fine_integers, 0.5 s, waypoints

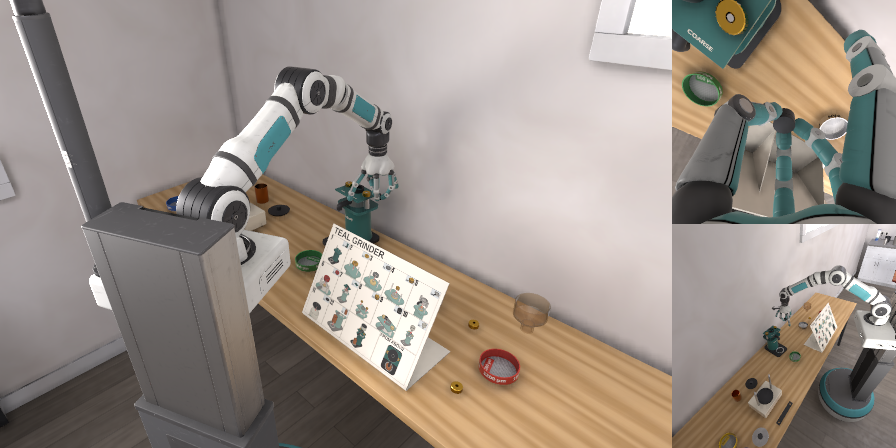R 723 -136 265, 0 0 -100, -66 -75 0, 18, tips 0 -17 146, 89 -29 145, 10 14 146, -10 14 146, -89 -29 145. Base. Camera -609 -576 983, 79 35 -51, 39 -92 -4
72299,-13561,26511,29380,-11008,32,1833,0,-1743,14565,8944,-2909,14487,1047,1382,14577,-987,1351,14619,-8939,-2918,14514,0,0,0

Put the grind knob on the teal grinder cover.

77558,-3699,26019,29362,-11199,59,368,0,-377,13778,8877,-2917,14480,348,478,13976,-315,400,13995,-8973,-2948,14472,-17,-22,1
